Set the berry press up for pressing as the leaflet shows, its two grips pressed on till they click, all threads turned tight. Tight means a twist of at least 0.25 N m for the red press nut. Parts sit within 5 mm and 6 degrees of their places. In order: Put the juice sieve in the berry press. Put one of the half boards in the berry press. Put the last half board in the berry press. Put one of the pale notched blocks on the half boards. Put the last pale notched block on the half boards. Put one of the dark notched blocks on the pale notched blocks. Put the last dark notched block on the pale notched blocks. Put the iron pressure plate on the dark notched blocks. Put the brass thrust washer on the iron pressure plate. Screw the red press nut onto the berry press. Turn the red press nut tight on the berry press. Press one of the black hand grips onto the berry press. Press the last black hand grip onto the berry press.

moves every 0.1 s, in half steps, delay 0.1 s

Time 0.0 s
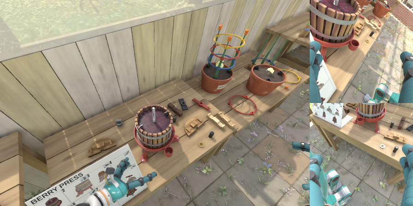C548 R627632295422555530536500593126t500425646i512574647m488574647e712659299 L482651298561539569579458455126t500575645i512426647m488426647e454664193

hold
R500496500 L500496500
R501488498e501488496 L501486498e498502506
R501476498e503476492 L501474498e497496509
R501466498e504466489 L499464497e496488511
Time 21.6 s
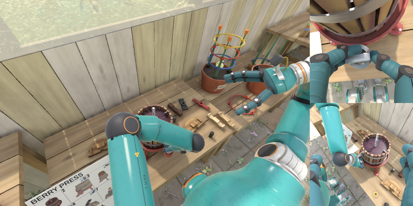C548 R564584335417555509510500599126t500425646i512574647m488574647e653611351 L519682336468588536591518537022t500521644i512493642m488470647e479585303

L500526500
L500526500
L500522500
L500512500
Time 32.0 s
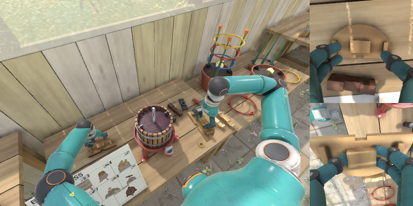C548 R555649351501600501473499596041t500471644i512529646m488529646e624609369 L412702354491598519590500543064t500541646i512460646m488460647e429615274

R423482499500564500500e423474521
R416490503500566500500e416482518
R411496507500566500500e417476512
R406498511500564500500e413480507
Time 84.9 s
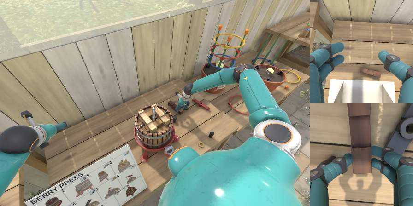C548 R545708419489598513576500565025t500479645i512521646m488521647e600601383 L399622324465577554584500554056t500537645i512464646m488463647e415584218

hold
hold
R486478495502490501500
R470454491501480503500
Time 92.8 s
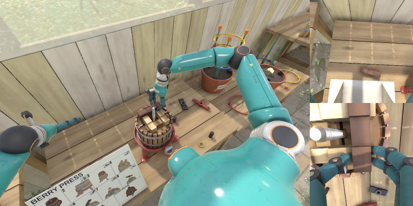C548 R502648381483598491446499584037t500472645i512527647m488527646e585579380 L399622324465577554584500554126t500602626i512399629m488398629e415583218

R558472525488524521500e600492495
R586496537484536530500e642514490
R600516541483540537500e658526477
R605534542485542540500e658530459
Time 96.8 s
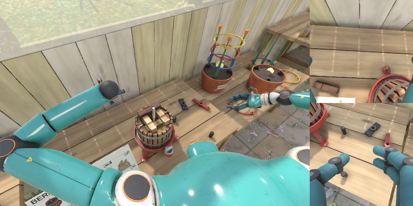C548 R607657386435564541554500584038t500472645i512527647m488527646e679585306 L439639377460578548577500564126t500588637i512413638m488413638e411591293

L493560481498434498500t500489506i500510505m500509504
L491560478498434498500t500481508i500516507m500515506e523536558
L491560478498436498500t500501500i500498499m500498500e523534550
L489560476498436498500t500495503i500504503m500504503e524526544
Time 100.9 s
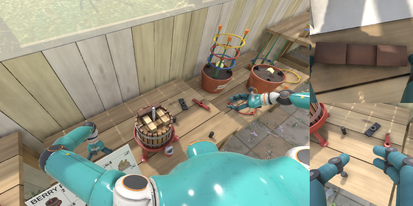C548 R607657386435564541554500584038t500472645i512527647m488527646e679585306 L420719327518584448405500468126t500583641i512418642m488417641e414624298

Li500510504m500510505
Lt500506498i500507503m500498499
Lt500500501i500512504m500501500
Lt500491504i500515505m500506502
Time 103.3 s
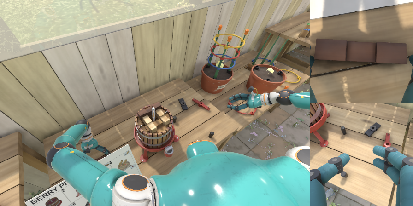C548 R607657386435564541554500584038t500472645i512527647m488527646e679585306 L410719330518584448405500468126t500587639i512415639m488415640e417627302

hold
L497484504
L497466510
L496454514
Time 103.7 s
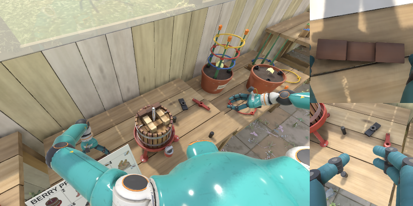C548 R607657386435564541554500584038t500472645i512527647m488527646e679585306 L409716331518584448405500468126t500586639i512415639m488415640e416625301

L496450514
L496456512
L497468510
L497484506
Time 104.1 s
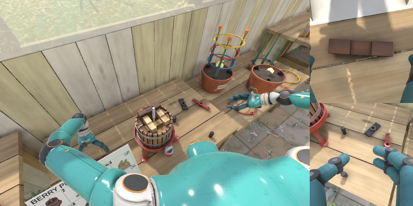C548 R607657386435564541554500584038t500472645i512527647m488527646e679585306 L409707334518584448405500468126t500586639i512415639m488415640e415620301

Li500501501
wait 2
Lt500499500m500501500
Lt500497502i500503502m500503502
Lt500493504i500507504m500507504
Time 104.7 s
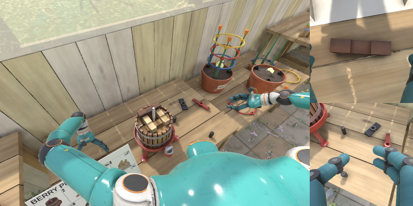C548 R607657386435564541554500584038t500472645i512527647m488527646e679585306 L408706334518584448405500468126t500585639i512416641m488416640e415620301

Lt500491506i500509506m500509506
Lt500492505i500508505m500509505
hold
hold
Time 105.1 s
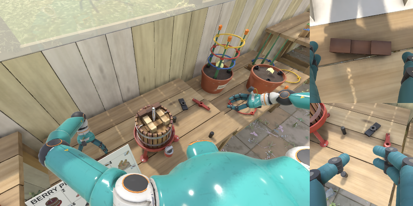C548 R607657386435564541554500584038t500472645i512527647m488527646e679585306 L408706334518584448405500468126t500576645i512425646m488425646e415620301

hold
hold
Rt500491500i500509500m500509500 L498498502502516500500t500491500i500509500m500509500
Rt500490500i500510500m500510500 L495496503504534501500t500488500i500512500m500512500
Rm500508500 L493496505506540501500i500511500m500511500
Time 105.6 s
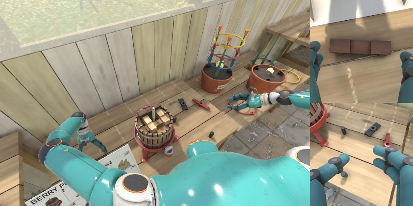C548 R607657386435564541554500584046t500468645i512530647m488531646e679585306 L408706334514584448403501476122t500570646i512431647m488431647e415619301

L491498505506540501500t500492499i500510499m500511499
Ri500502500 L491498505506544501500t500493500i500510500m500511500
L491496505506548501500t500494500i500511500m500512500
L491496505506554499500t500494500i500511500m500512500e493476493
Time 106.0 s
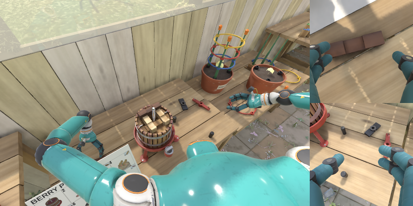C548 R607657386435564541554500584057t500462645i512536647m488536646e679585306 L406705335497586450400500508097t500559646i512445647m488446647e414616300

L489496504506560499500t500493500i500511500m500512500
L490496502509564497500t500492500i500511500m500512500
L491496503509564497500t500492500i500512500m500512500
L490496500507564497500t500491500i500512500m500505500
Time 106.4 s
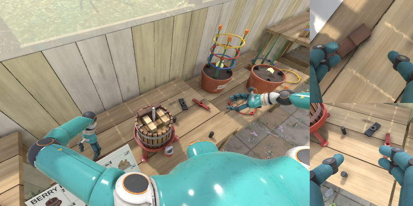C548 R607657386435564541554500584057t500462645i512537647m488536646e679585306 L403704336477589461414500551075t500551646i512458647m488460647e411610296

L490496500505562495500t500491500i500505500m500505500
L490496498505562495500t500491500i500504500m500504500
L492496499505564495500t500491500
L492498499503564492500t500499499i500504499
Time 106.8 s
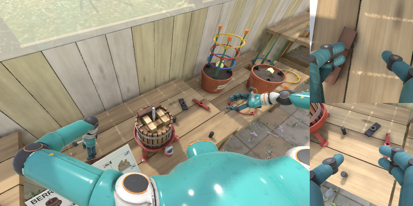C548 R607657386435564541554500584057t500462645i512537647m488536646e679585306 L401704337466591478446500584057t500540646i512466647m488466647e409605289

L492498499503564492500t500493499i500507499m500507499
L492496497503564492500t500498500i500501500m500501500
L492496497501564492500t500492499i500504499m500505499
L492496497499564492500t500498500i500497500m500497500
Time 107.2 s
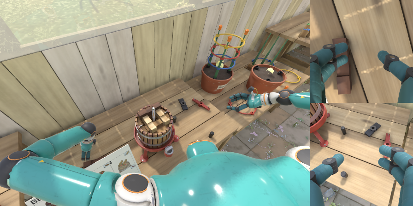C548 R607657386435564541554500584057t500462645i512537647m488536646e679585306 L399703337465594497492500600048t500535645i512470646m488470646e407600280

L493498495499564492500
L493498495499564492500
L493498495497564493500
L495498495497564493500
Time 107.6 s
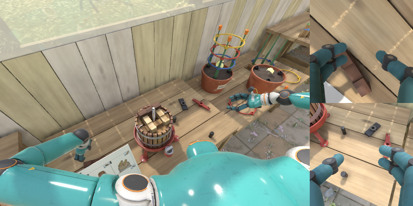C548 R607657386435564541554500584057t500462645i512537647m488536646e679585306 L398703336473596511538500592048t500533645i512468646m488468646e406596274

L497498493495564493500
L495496493495564495500
L495498493495564495500
L497498493495564495500
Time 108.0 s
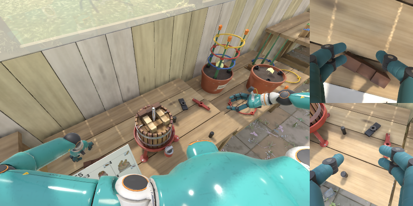C548 R607657386435564541554500584057t500462645i512537647m488536646e679585306 L397702335484597518576500565048t500533645i512468646m488468646e406593270

L499498494492566497500
L499498494492566497500
L499498494492564499500
L501498492492564499500e499496504
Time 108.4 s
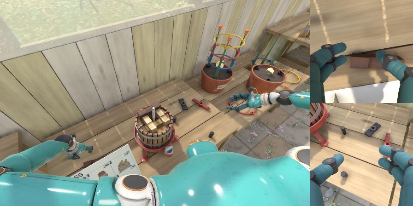C548 R607657386435564541554500584057t500462645i512537647m488536646e679585306 L397702334496598518597500522048t500533645i512468646m488468646e406593269

L503500490492566499500e501498506
L503498490492566501500e501500504
L504502488491566503500
L503498490493566503500
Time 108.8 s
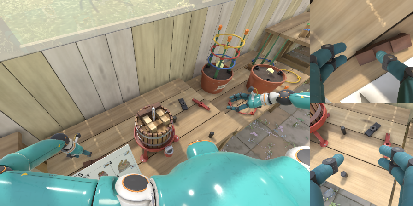C548 R607657386435564541554500584057t500462645i512537647m488536646e679585306 L398702331503599512597500475048t500533645i512468646m488468646e406593270

L506502487491566505500
L508500489493564505500
L508500489495562505500
L506500489495554505500
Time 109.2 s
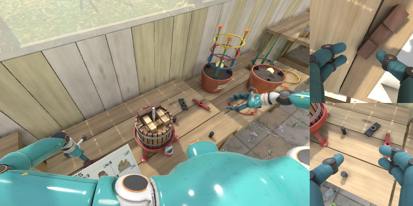C548 R607657386435564541554500584057t500462645i512537647m488536646e679585306 L399702329504600505574500433048t500533645i512468646m488468646e406593271

L505498491495544503500
L505498491497538504500
L505500491497536504500
L505500491497536504500
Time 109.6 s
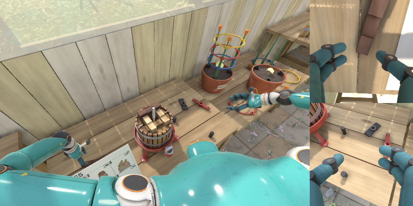C548 R607657386435564541554500584057t500462645i512537647m488536646e679585306 L400701326502600501548500412048t500533645i512468646m488468646e406593270

L505500493497534504500
L503500494499520504500
L502502498500506502500
hold
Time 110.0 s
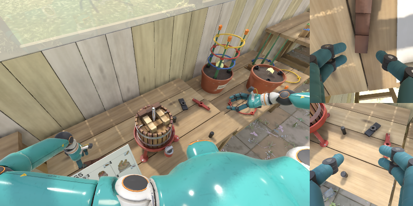C548 R607657386435564541554500584057t500462645i512537647m488536646e679585306 L401701325500600500530500405048t500533645i512468646m488468646e406592270

L500500500
L500502500
L500516500
L500532498
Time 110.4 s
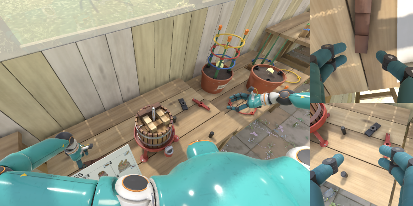C548 R607657386435564541554500584057t500462645i512537647m488536646e679585306 L401703325500600500530500405048t500533645i512468646m488468646e406593270

L500540498500498498500
L500540500
L500536500
L500532502t500498500i500503500m500503500e501514520
